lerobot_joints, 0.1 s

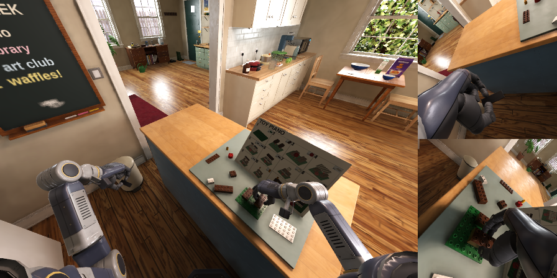R joints 95 39 -96 106 59 -67 -35, 409 -245 924, 1 0 -100, 73 68 1, 25, tips 15 26 124, 24 66 125, 7 67 125, -11 42 56, -22 42 51. L joints 43 25 -8 104 32 -101 -39, 449 360 1015, 0 1 -100, -96 30 0, 4, tips 17 -32 107, 18 -59 108, 6 -44 67, -10 -42 59, -22 -41 54. Torso joints 684. Base. Camera 116 -2 1554, 75 -1 -66, -1 -100 0
{"right_j1.pos": 94.5, "right_j2.pos": 38.8, "right_j3.pos": -96.4, "right_j4.pos": 105.8, "right_j5.pos": 59.5, "right_j6.pos": -66.7, "right_j7.pos": -35.5, "right_grip.pos": 26, "right_thumb_x.pos": 14.8, "right_thumb_y.pos": 26.1, "right_thumb_z.pos": 123.7, "right_index_x.pos": 23.9, "right_index_y.pos": 66.0, "right_index_z.pos": 125.0, "right_middle_x.pos": 6.7, "right_middle_y.pos": 66.6, "right_middle_z.pos": 124.9, "right_ring_x.pos": -10.5, "right_ring_y.pos": 42.4, "right_ring_z.pos": 55.9, "right_little_x.pos": -21.9, "right_little_y.pos": 41.6, "right_little_z.pos": 50.9, "left_j1.pos": 42.9, "left_j2.pos": 24.5, "left_j3.pos": -7.7, "left_j4.pos": 103.6, "left_j5.pos": 32.1, "left_j6.pos": -100.9, "left_j7.pos": -38.7, "left_grip.pos": 4, "left_thumb_x.pos": 17.3, "left_thumb_y.pos": -32.4, "left_thumb_z.pos": 106.9, "left_index_x.pos": 18.2, "left_index_y.pos": -58.7, "left_index_z.pos": 108.1, "left_middle_x.pos": 6.3, "left_middle_y.pos": -44.1, "left_middle_z.pos": 66.7, "left_ring_x.pos": -9.7, "left_ring_y.pos": -41.6, "left_ring_z.pos": 59.0, "left_little_x.pos": -21.6, "left_little_y.pos": -40.8, "left_little_z.pos": 54.0, "t1.pos": 684.4, "forward.pos": 0.0, "left.pos": 0.0, "turn_left.pos": 0.0}

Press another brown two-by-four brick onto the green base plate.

{"right_j1.pos": 95.5, "right_j2.pos": 38.0, "right_j3.pos": -97.9, "right_j4.pos": 104.1, "right_j5.pos": 59.2, "right_j6.pos": -65.6, "right_j7.pos": -37.0, "right_grip.pos": 11, "right_thumb_x.pos": 19.8, "right_thumb_y.pos": 66.0, "right_thumb_z.pos": 105.8, "right_index_x.pos": 21.1, "right_index_y.pos": 45.8, "right_index_z.pos": 117.8, "right_middle_x.pos": 5.4, "right_middle_y.pos": 47.9, "right_middle_z.pos": 116.8, "right_ring_x.pos": -10.7, "right_ring_y.pos": 42.7, "right_ring_z.pos": 55.6, "right_little_x.pos": -21.1, "right_little_y.pos": 40.8, "right_little_z.pos": 51.7, "left_j1.pos": 42.9, "left_j2.pos": 24.5, "left_j3.pos": -7.7, "left_j4.pos": 103.6, "left_j5.pos": 32.0, "left_j6.pos": -100.9, "left_j7.pos": -38.7, "left_grip.pos": 0, "left_thumb_x.pos": 17.7, "left_thumb_y.pos": -33.6, "left_thumb_z.pos": 105.8, "left_index_x.pos": 18.9, "left_index_y.pos": -54.7, "left_index_z.pos": 106.1, "left_middle_x.pos": 6.3, "left_middle_y.pos": -44.2, "left_middle_z.pos": 66.1, "left_ring_x.pos": -9.8, "left_ring_y.pos": -41.5, "left_ring_z.pos": 58.9, "left_little_x.pos": -21.2, "left_little_y.pos": -40.8, "left_little_z.pos": 54.2, "t1.pos": 684.4, "forward.pos": 0.0, "left.pos": 0.0, "turn_left.pos": 0.0}
